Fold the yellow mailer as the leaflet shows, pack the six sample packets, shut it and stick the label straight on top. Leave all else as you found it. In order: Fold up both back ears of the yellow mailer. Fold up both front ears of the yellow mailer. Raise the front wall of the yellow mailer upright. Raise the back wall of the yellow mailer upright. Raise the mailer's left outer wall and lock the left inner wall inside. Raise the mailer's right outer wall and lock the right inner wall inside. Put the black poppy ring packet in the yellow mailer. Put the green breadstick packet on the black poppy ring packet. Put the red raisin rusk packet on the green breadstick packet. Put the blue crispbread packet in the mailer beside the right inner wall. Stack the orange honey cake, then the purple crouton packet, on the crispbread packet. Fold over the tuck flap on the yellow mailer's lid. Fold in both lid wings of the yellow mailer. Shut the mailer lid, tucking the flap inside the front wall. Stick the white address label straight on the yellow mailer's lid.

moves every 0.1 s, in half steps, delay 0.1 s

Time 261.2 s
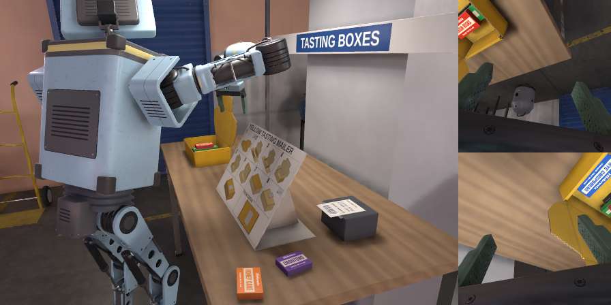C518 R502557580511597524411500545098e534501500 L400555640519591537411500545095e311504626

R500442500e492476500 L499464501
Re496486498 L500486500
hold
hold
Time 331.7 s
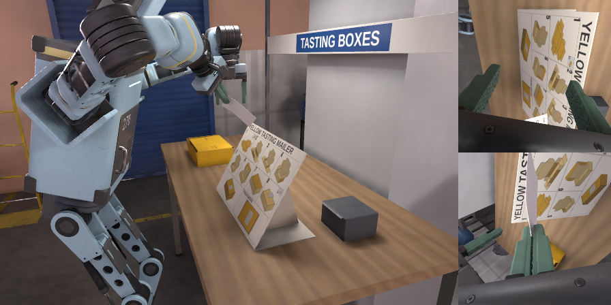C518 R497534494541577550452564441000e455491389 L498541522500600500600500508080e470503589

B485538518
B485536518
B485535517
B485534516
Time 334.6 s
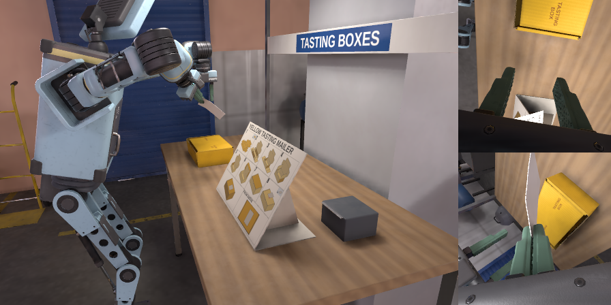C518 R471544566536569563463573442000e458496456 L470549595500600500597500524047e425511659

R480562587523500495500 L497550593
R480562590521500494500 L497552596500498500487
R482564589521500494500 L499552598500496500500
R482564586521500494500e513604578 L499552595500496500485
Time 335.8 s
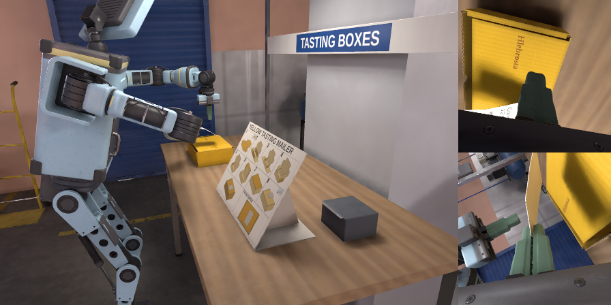C518 R457585621541528587474595482000e460557504 L469583657500600499595500530000e396526686

L501498499
hold
hold
hold
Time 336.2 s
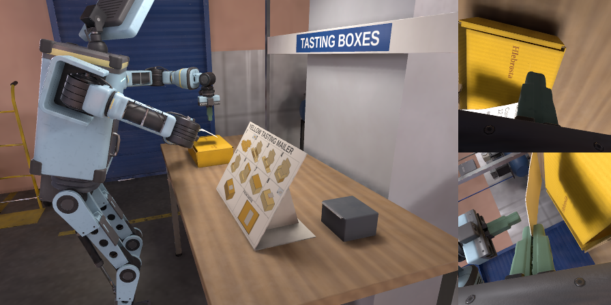C518 R456588625542524588476596486000e458560505 L469586661500600500595500531000e395526686

R501500501 L499500501
R501502501
hold
hold
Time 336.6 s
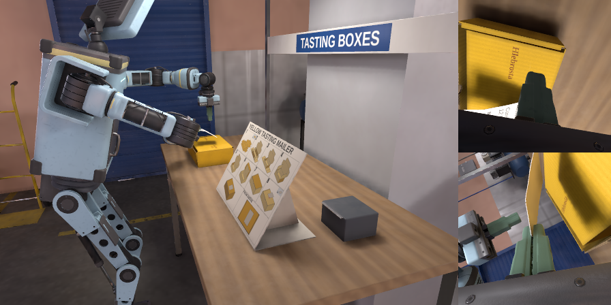C518 R457588626542524588476596485000e458560506 L469586661500600500595500531000e395526686

hold
R506524497498500507500 L510522463
R510550496495500513500 L521542426
R513562496495500515500 L527550409
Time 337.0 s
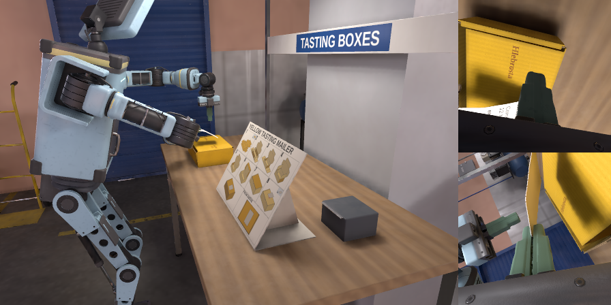C518 R457590626541525588474595485000e458561505 L469587659500600500595500531000e397527685

R511556495495500515500e493512498 L527546412
R504552496495500518500e497504500 L524548414
R499540499494498520500e500500503 L522544421
R497524500 L514528448
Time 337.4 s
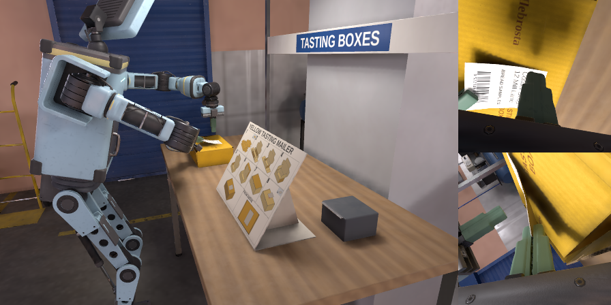C518 R459603625538533586462591482000e456564505 L475598640499600500595500531000e408533677

R500506500498500504500
hold
hold
L500522500
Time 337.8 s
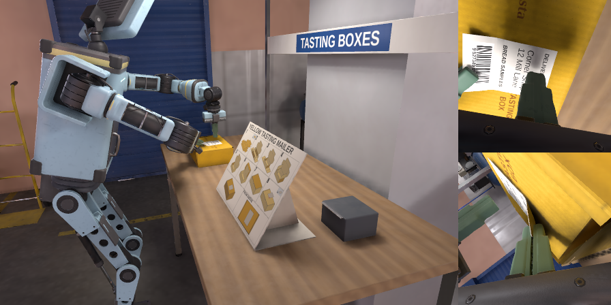C518 R459605625535537586457588480000e456564505 L476601633500600500595500531000e411535673

L500540500
L500538500
L501522501
L501514501
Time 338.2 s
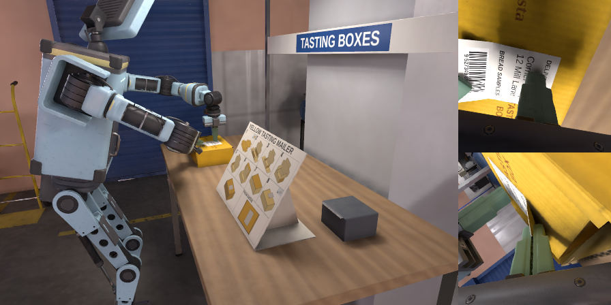C518 R459605625535536586457588480000e456564505 L476608633500600500595500531000e411538673

R500502500497500500514 L500512500
R500502500497500500508 Le501498499
hold
R497504500
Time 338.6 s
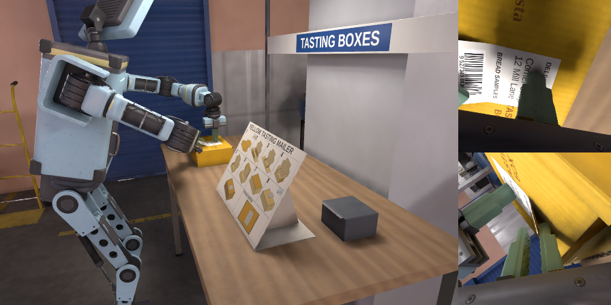C518 R459605625536537586458588480009e456564505 L476609633500600500595500531000e411538672

R497498497
R488486476
R485472449500500500513
R499464426
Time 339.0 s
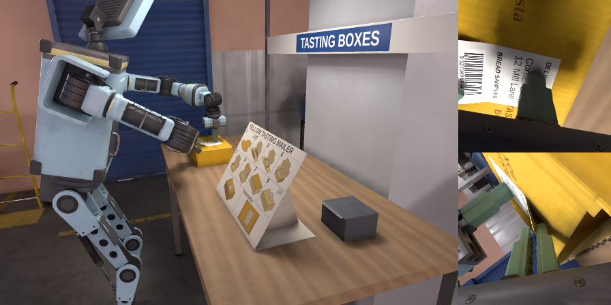C518 R457605623535537586457588479007e457563503 L476609633500600500595500531000e412538672

R518468414500500500524e521470414 L499508499
R528470407e518462406 L493492498
R528468405500500500514e511462401 L483478494
R525468405e502462400 L462478486
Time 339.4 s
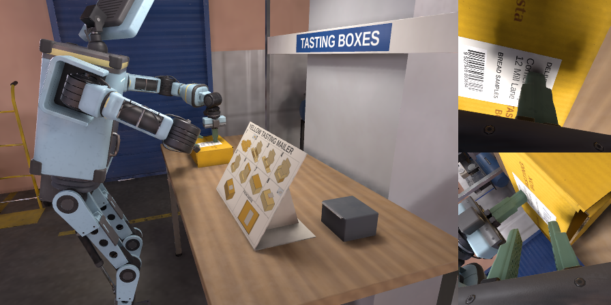C518 R459598607536537586457588479033e461558485 L476608633500600500595500531000e411538673

R525470405501500499514e493460399 L444494481500498500500
R525470405e486460401 L458512487
R524474412 L485520495
R516484447 L500522500
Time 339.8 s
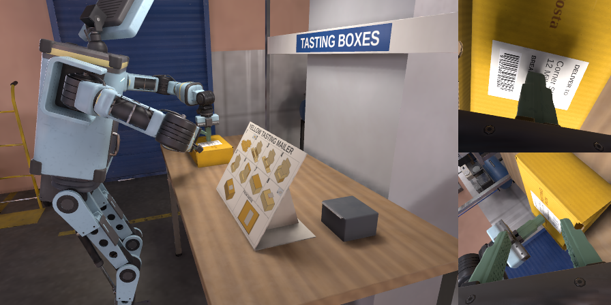C518 R465591584536537586458588480060e460549464 L467606630500600500595499531000e407537677

R506492483 L501518501
L499514501
hold
hold
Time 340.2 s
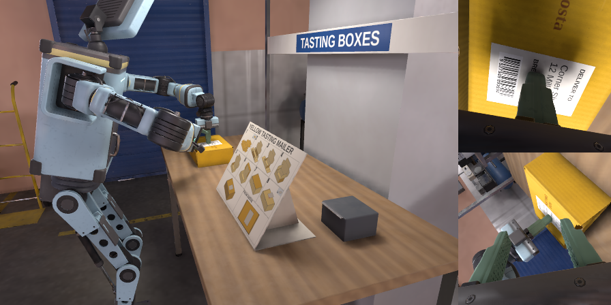C518 R467589577536537586458588480060e458546456 L467609630501600500595499531000e407538676

hold
hold
L499508501
L492494500
L483478497
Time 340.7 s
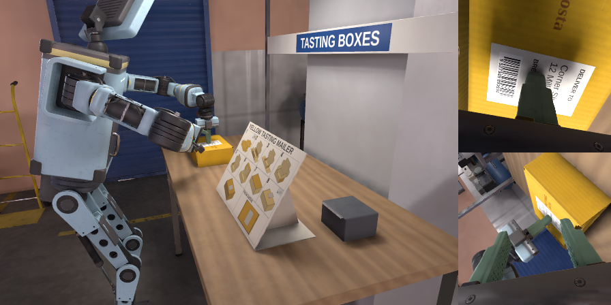C518 R467589577536537586457588480060e458547456 L467609630500600500595500531000e407538676

L464478488
L447494481
L459512486
L486518497
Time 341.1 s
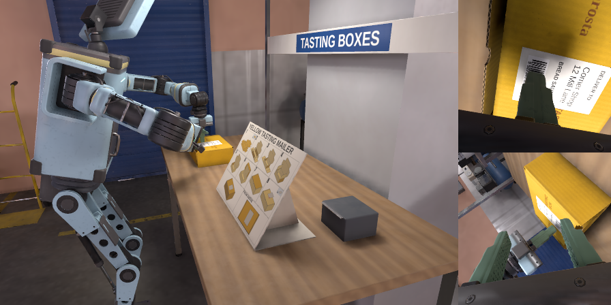C518 R467589577536537586458588480060e458547456 L459606627500600500595500531000e404537679

L499522499
L500522500
hold
L500512500
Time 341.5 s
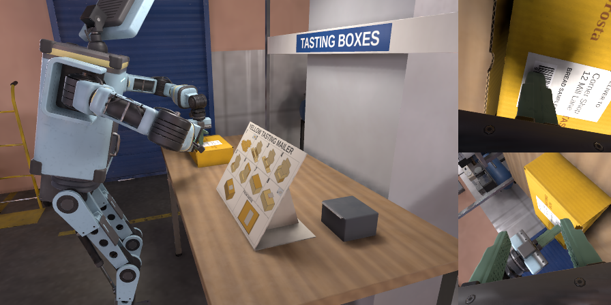C518 R467589577536537586458588480060e458546456 L458609627501600500595499531000e403539679

hold
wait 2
L498508504499500501520
L499480525e487480512
L500448550500500500540
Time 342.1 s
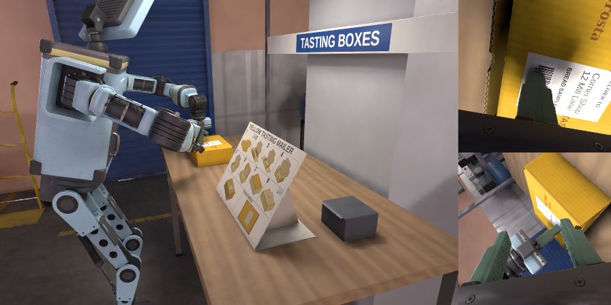C518 R467589577536537586458588480060e458547456 L458609627500600500595500531000e403539680

L503424558
L498426557500500500531
L500422558
L498428554
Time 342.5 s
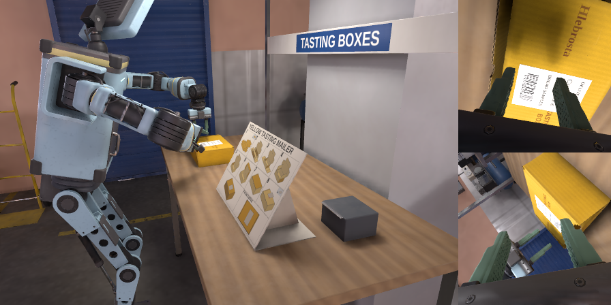C518 R467589577536537586458588480060e458546456 L458596639501600500595499531054e396531685

L499456534
hold
hold
hold
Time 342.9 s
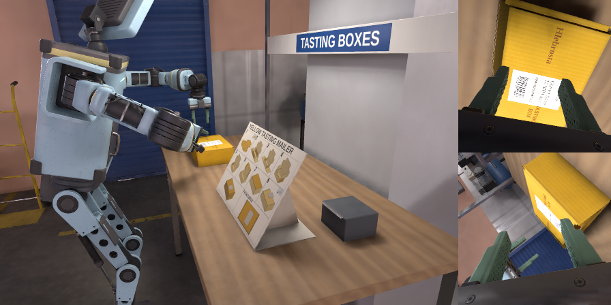C518 R467589577536537586458588480060e458546456 L458586646500600500595500531060e392527687

hold
hold
hold
hold
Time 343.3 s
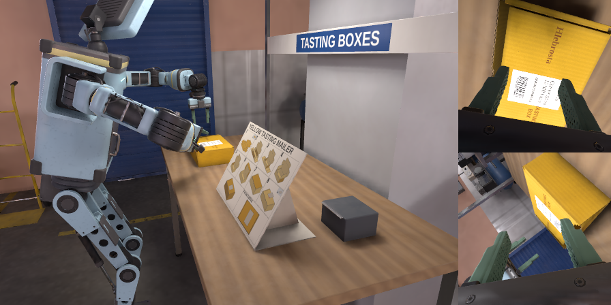C518 R467589577536537586458588480060e458546456 L458586646500600500595500531060e392527687

hold
hold
hold
hold
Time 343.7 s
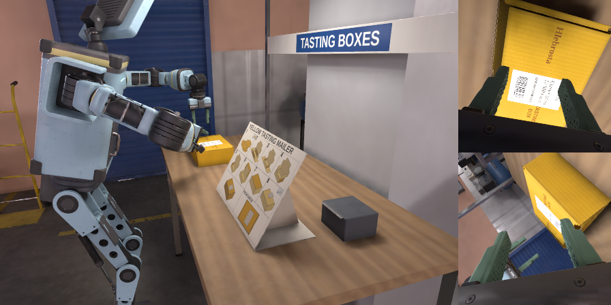C518 R467589577536537586458588480060e458546456 L458586646500600500595500531060e392527687

done
